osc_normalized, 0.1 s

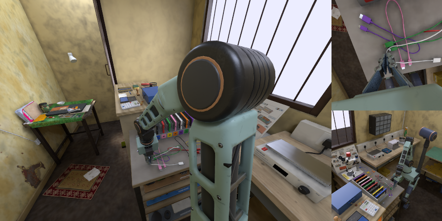R 422 64 850, 14 -3 -99, 1 -100 3, 2. Base. Camera 6 107 1392, 83 -27 -48, -31 -95 0

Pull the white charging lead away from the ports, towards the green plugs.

[0.000, 0.000, 0.000, 0.000, 0.000, 0.000, 1.00, 0.000, 0.000, 0.000]
